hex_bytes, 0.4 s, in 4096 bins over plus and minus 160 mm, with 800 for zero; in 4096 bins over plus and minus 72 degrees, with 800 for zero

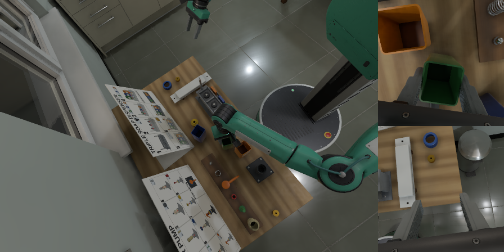R -112 732 721, -41 87 -29, -57 1 82, 55. L 26 870 213, 5 98 -20, -97 0 -24, 49. Camera 958, -16 94 31, 99 17 0

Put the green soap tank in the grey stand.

80080080080080080080A8D47EF4137C3803936A4F
